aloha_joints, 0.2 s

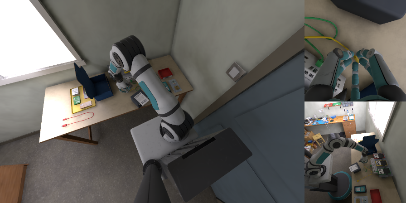R joints -17 49 94 -10 42 -48, 595 135 889, -4 -13 -99, 30 95 -14, 22, tips 0 -19 147, 18 -6 147, 11 15 146, -11 15 146, -17 -6 146. Torso joints 766. Base. Camera 1 160 1692, 41 -21 -89, -44 -90 0
[-0.298, 0.850, 1.637, -0.170, 0.740, -0.839, 0.14, 0.000, -0.019, 0.147, 0.018, -0.006, 0.147, 0.011, 0.015, 0.146, -0.011, 0.015, 0.146, -0.017, -0.006, 0.146, 0.766, 0.000, 0.000, 0.000]

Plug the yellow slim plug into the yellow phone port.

[-0.302, 0.844, 1.649, -0.171, 0.734, -0.834, 0.24, 0.000, -0.028, 0.147, 0.027, -0.009, 0.147, 0.016, 0.022, 0.146, -0.017, 0.023, 0.146, -0.026, -0.009, 0.146, 0.766, 0.000, 0.000, 0.000]
